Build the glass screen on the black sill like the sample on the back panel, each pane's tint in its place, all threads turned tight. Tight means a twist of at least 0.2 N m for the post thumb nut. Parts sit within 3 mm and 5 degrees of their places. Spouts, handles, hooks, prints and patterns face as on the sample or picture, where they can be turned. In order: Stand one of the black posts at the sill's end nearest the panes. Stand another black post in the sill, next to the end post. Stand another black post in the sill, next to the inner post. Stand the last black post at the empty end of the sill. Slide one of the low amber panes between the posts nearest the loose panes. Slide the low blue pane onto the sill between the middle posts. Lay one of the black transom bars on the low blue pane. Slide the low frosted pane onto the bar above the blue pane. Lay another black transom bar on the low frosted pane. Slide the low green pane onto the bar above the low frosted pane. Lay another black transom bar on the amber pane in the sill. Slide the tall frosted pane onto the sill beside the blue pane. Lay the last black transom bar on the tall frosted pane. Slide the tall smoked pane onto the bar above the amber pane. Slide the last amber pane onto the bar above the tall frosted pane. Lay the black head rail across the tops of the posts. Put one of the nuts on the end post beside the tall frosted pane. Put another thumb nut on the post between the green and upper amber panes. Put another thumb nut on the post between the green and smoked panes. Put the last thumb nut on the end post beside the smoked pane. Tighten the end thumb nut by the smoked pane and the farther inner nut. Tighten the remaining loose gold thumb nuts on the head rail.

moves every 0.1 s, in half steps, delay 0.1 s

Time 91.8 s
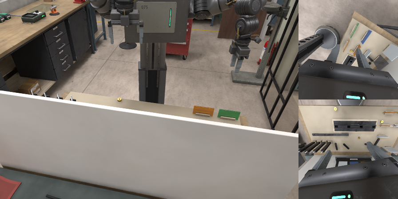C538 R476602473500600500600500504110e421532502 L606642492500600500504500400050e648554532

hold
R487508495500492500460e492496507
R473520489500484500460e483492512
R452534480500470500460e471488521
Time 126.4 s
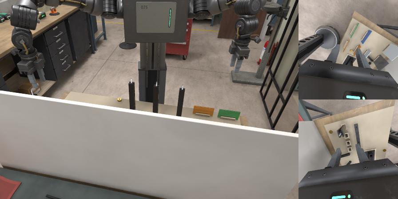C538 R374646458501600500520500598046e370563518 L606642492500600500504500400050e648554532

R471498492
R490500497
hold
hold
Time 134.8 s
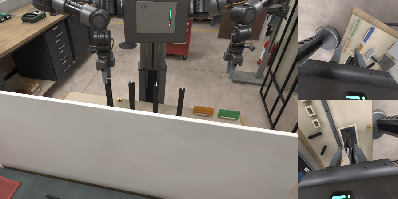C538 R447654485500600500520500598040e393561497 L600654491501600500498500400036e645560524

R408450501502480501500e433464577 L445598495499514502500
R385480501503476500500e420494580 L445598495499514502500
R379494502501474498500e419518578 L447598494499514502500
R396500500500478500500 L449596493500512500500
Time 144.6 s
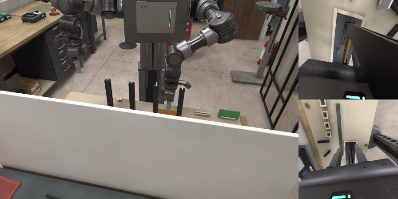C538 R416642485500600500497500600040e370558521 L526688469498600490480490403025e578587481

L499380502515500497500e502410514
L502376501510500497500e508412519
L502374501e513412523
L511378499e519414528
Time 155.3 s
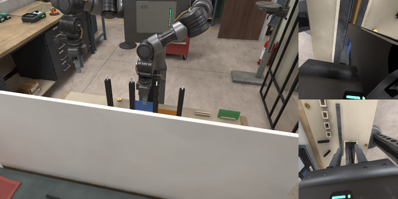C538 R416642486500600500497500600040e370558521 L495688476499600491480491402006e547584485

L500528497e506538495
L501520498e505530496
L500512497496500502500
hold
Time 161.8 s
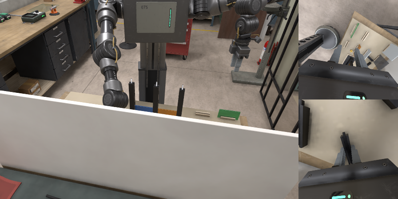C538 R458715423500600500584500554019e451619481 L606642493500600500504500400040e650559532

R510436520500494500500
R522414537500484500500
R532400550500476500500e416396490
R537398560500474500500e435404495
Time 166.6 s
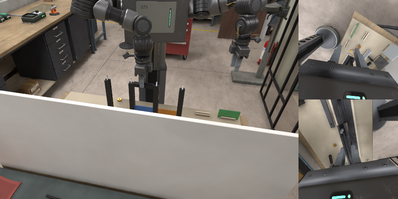C538 R492658476500600500520500598019e436565481 L606642493500600500504500400040e650559532

R500538500
R500566500
R500582500e515554487
R500586500496500502500e515556487
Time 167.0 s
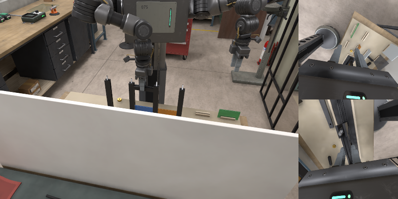C538 R492664476500600500520500598019e437569479 L606642493500600500504500400040e650559532

R500578500492500501500e520552490
R499570502489500501500
R499566502489500501500
R499556502
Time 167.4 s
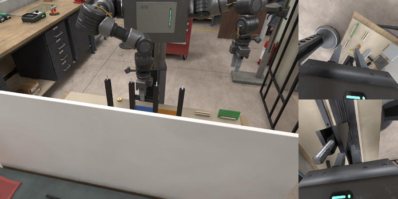C538 R493680476499600496520504598019e441580477 L606642492500600500504500400040e650559532

R500542500
R498532499
R500522500
R499512502
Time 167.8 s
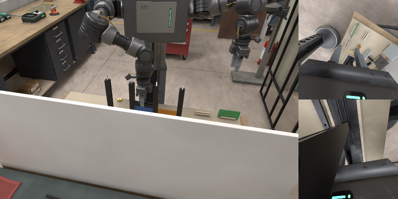C538 R492689476498600493520507598019e442587477 L606642493500600500504500400040e650559532

hold
R500500500
hold
hold
R500500500500500500519
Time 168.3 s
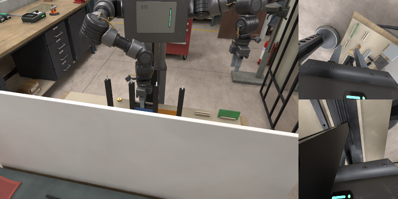C538 R492691476498600493520507598019e442589476 L606642493500600500504500400040e650559532

hold
hold
hold
hold
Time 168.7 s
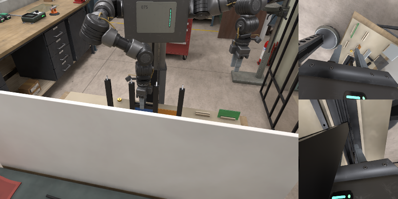C538 R492691476498600493520507598038e442589476 L606642493500600500504500400040e650559532

hold
R500492500 L495506494500502500496
R500474500 L488516483
R500446500503500500500 L476532466500504500500
R498418499508500499500 L463548446500506500500
R498398499511500499500e474420510 L454562432500508500500
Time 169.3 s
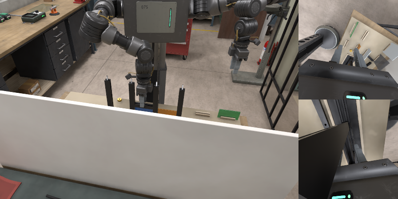C538 R493686476498600494520507598038e442585477 L604645490500600500502500400036e648559528

R497386500510500497500e479410517 L448568424500510500500
R497380500507500498500 L446572420498510499500
R498378503 L445572421498510499500
R489382504 L445572421497508500500e428538423
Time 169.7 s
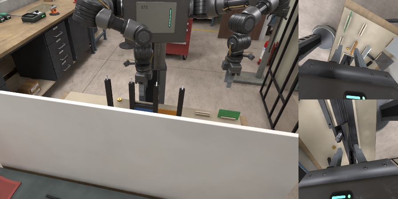C538 R492665476500600499520501598038e437569479 L595657476500600501496501400036e637564512

R475384503502498501500 L446572420499510502500
R447410507502494501503 L446572420499510502500
R414446509500492500500e416456533 L444574419499510502500
R388482514500490500500e401464539 L444572419497510500500
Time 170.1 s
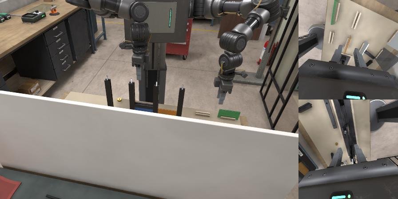C538 R488644477500600500519500598038e430555485 L585671461500600501490501400036e623572498

R376498512500490500500e394474544 L443572417498510499500
R376502515500488500500e393490546 L445570421498510499500
R379502515500488500500e389504548 L449568425498508499500e411574461
R381500516502490501500e391510552 L458556437497508500500
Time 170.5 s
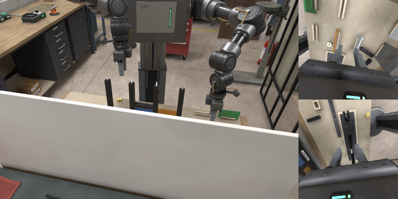C538 R466642479500600500512500599041e410550493 L574685446500600501484501401036e606584487

R379500515502490501500e393514559 L470542454
R379500515502490501500e397518564 L482524471
R380500518500488500500e402522571 L491510488
R382500517499490502500e411524572 L497502498
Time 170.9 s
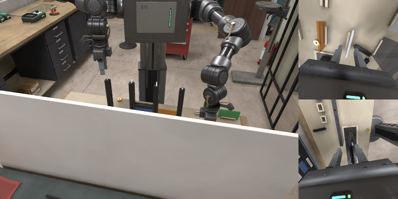C538 R443642482500600500505500600041e389553504 L568694436500600500480500402036e594594483

R389500515499490502500e418526573
R407500511500492503500e439522559
R431500507502494501500e456514547
R459500504e478502528
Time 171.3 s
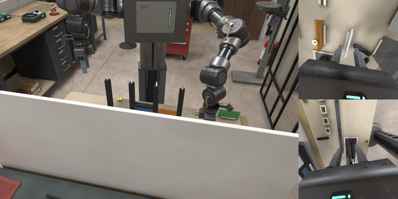C538 R422642485500600500498500600041e373557518 L568694436500600500480500402036e593594483

R482500501500498500500
hold
hold
hold
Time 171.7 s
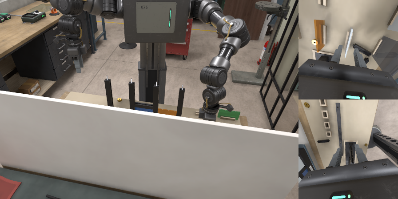C538 R416642485501600500496500600041e370558522 L568694435500600500480500402036e593594483

L500514500
L500530500
L502546501
L503550500
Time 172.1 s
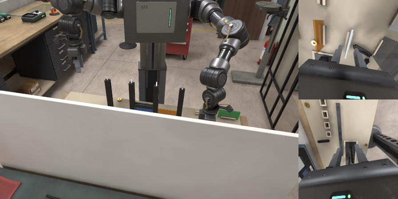C538 R416642485501600500496500600041e370558522 L568697436500600500480500402036e592596483

L502544501
L500532500
L498516499500502500500
hold
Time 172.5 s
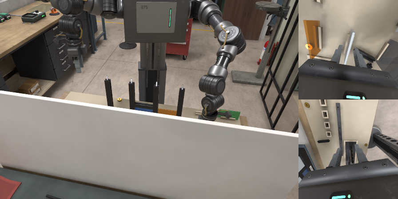C538 R416642485500600500496500600041e370558522 L568705436500600500480500402036e590602483

hold
L502500501500500500464
hold
hold
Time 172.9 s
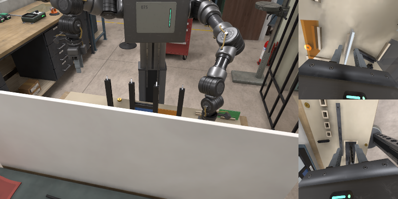C538 R416642485501600500496500600041e370558522 L568706436500600500479500402036e590603483

L500500500
hold
hold
hold
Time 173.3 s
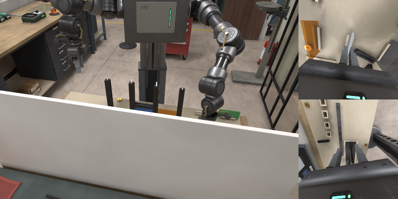C538 R416642485500600500496500600041e370558522 L568706435500600500480500402005e590603483

L499494502
L500486500
L500474500
L500464500
L499452502
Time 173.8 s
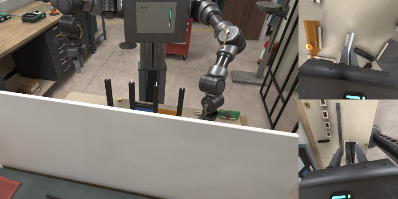C538 R416642485501600500496500600041e370558522 L568703435500600500480500402005e590601483

L499440502
L487420507
L473402515
L455394526
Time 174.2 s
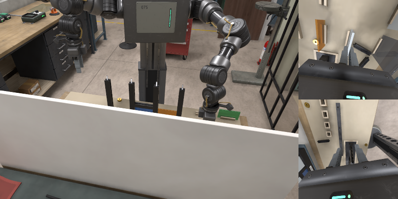C538 R416642485500600500496500600041e370558522 L566691436500600500480500402005e593594483

L440396534e498422506
L431400540
L425404541
L421408543
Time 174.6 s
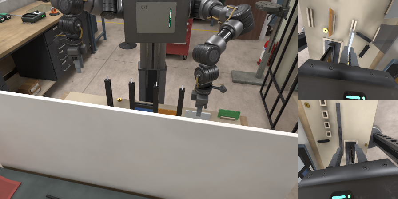C538 R416642485500600500496500600041e370558522 L556671442500600500480500402005e594579484

L420412544
L417414547e457432510
L415418548e449426513
L412420548e445430515
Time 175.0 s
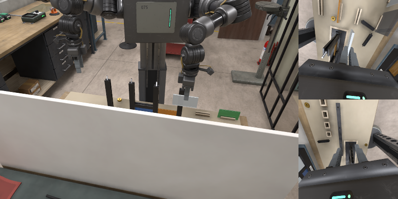C538 R416642485500600500496500600041e370558522 L540655451500600500480500402005e588568486

L411424550e440434519
L411428550e434434522
L408434550e432444523
L401448555e430464519
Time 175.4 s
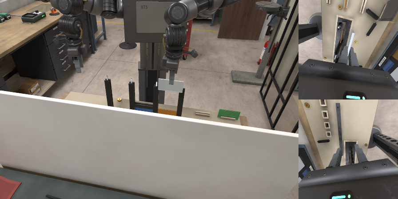C538 R416642485500600500496500600041e370558522 L523641460501600500480500402005e576554489

L396464558e424478517
L397480557
L403488553
L424494542
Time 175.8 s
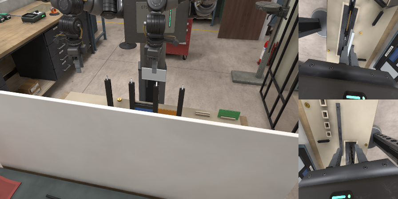C538 R416642485500600500496500600041e370558522 L504634471501600500480500402005e562549493

L447498529
L473498515
hold
hold
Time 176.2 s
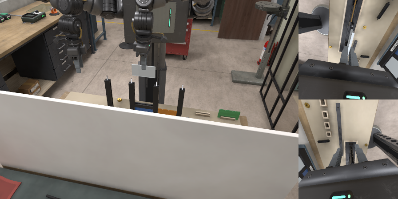C538 R416642485501600500496500600041e370558522 L494634476501600500480500402005e552549494

hold
hold
L500510500
L503520500
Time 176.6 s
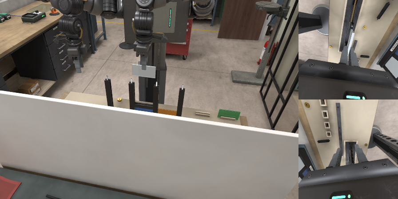C538 R416642485500600500496500600041e370558522 L494634476500600500480500402005e552549494

L503532500
L503538500
L503540500
L500536500
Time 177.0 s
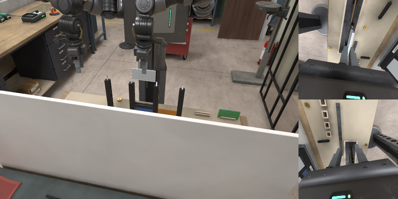C538 R416642485501600500496500600041e370558522 L495640476500600500480500402005e552553493

L500530500
L499526502
L502522501
L502518501
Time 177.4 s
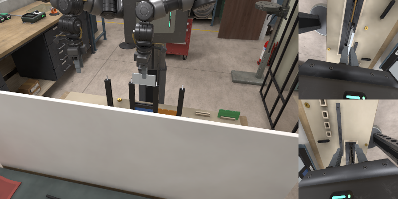C538 R416642485501600500496500600041e370558522 L494646476500600500480500402005e552557491

L502512501
hold
hold
hold
L500518500
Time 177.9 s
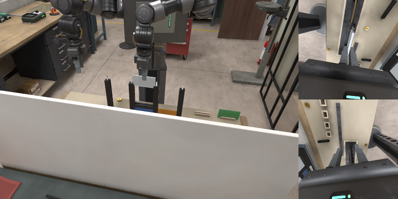C538 R416642485501600500496500600041e370558522 L495648476500600500480500402005e551559490

L500540500e495522494
L500570500e493542487
L500588500e492556484
L500598500e489564484
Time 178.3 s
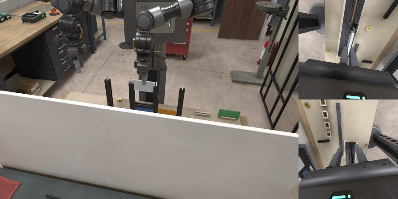C538 R416642485501600500496500600041e370558522 L495657476500600500480500402005e550563489

L502596501
L502576501
L502552501
L500532500
